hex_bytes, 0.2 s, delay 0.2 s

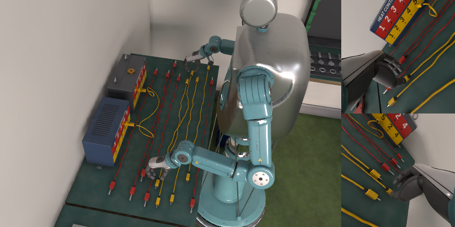R 153 1225 1468, 3 99 12, -97 0 25, 19, tips 15 29 124, 24 64 125, 6 64 125. L -19 1225 776, -3 99 -12, 96 0 -26, 19, tips 15 -30 124, 24 -64 125, 7 -64 125. Base. Camera 2048, 2 73 68, 100 -3 0

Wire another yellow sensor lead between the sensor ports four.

80A80086E800800800CC580080080080080080080080080080A80486C800800800CCE800800800800800800800800800800800800
